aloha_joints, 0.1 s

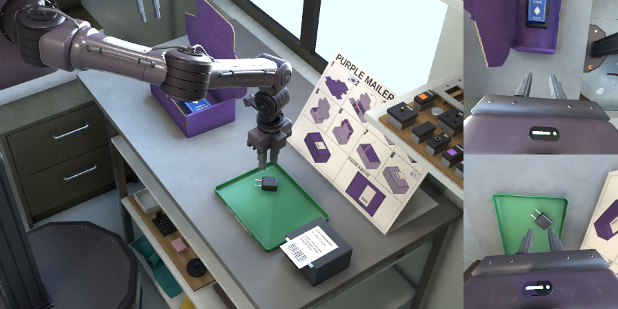R joints 83 52 -112 69 -63 5 11, 527 -401 103, 0 0 -100, 99 14 0, 29. L joints 84 52 -91 91 -73 10 38, 510 206 220, -2 -30 -95, -100 4 0, 35. Torso joints 805. Base. Camera -205 -1352 1282, 39 60 -69, 84 -54 1
[1.468, 0.905, -1.591, 1.595, -1.282, 0.180, 0.660, 0.32, 1.455, 0.900, -1.950, 1.205, -1.101, 0.088, 0.198, 0.26, 0.805, 0.000, 0.000, 0.000]

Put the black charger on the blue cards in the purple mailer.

[1.468, 0.904, -1.591, 1.595, -1.282, 0.180, 0.660, 0.32, 1.461, 0.865, -2.004, 1.166, -1.060, 0.124, -0.090, 0.50, 0.805, 0.000, 0.000, 0.000]
